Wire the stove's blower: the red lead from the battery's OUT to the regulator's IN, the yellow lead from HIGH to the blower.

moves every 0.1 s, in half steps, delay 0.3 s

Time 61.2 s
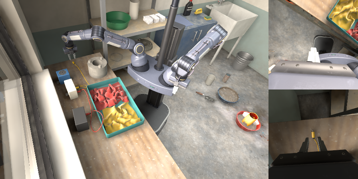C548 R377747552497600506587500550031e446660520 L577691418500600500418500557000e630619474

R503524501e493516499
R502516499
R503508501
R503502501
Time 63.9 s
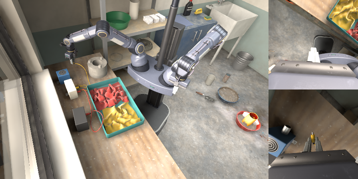C548 R384742530492600501524500597012e456647516 L577691418500600500418500557000e630619474

R521514445500446500500
R518514452498454501500
R515514465498462501500
R511514475500470500500
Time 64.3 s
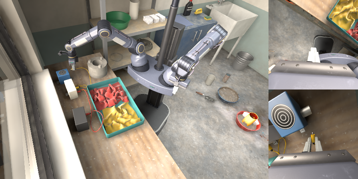C548 R388746515493600498477500597012e459645514 L577691418500600500418500557000e630618474

R507512486500480500500
R504508494500490500500
R502504499500496500500
hold
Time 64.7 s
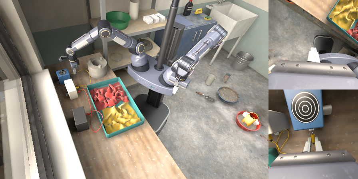C548 R391748508493600496454500589012e459645513 L577691418500600500418500557000e630618474

hold
R503498501
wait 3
R495498498
R489498494
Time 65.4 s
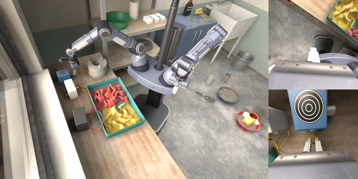C548 R391750507493600496450500587012e458645513 L577691418500600500418500557000e630618474

R487500490500498500500
R487500490
R486498493
R486496493
R486498493
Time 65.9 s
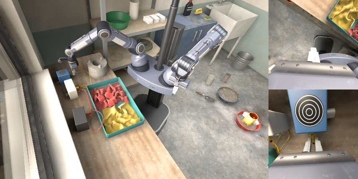C548 R389750506494600496450500586012e457647512 L577691418500600500418500557000e630618474

R485498491499500503500
R483496490
R483498490
hold
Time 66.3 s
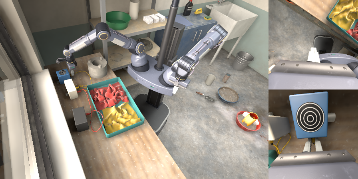C548 R387750505494600496449500586012e456649512 L577691418500600500418500557000e630618474

hold
hold
R494498496
R497498499
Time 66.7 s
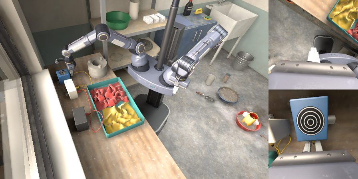C548 R385750504495600497449500586012e455651511 L577691418500600500418500557000e630618474

R500498500
R503498501
R503498503
hold
hold
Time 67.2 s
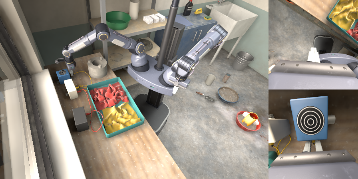C548 R385750504494600496449500586012e455650511 L577692418500600500418500557000e630618474

R503498501500500500523
hold
hold
hold
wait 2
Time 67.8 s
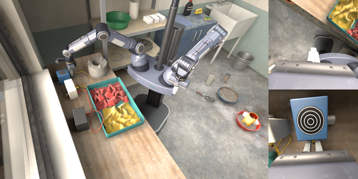C548 R385750504493600496449500586012e456650512 L577691418500600500418500557000e630618474

R503492501
R503482501
R505464502
R508442503
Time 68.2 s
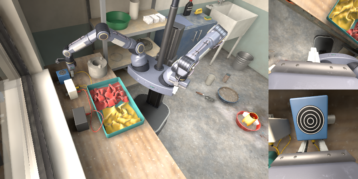C548 R386750504493600496449500586035e456650512 L577691418500600500418500557000e630618474

R521422508e535456509
R542410512
R555412515
R558418518
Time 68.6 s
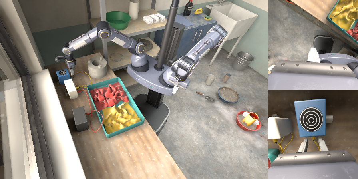C548 R386744504493600496449500586035e458646513 L577691418500600500418500557000e630618474

R551434517
R541448513
R530460508
R518472505
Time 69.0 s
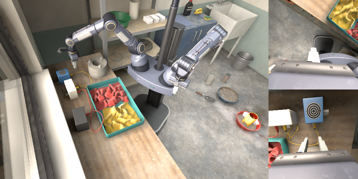C548 R396726507492600495449500586035e470632518 L577691418500600500418500557000e630619474

R509484505
hold
R503498501
hold
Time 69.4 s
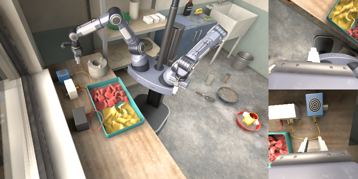C548 R402717509493600496449500586035e477626523 L577691418500600500418500557000e630619474

hold
hold
hold
hold
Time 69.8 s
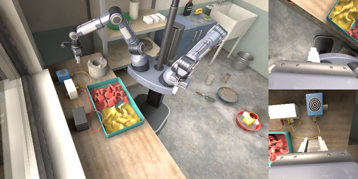C548 R403717509493600496449500586035e477626523 L577691418500600500418500557000e630619474

hold
hold
hold
hold
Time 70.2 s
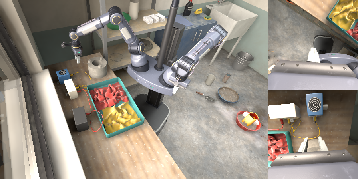C548 R403717509493600496449500586035e477626523 L577691418500600500418500557000e630619474

done
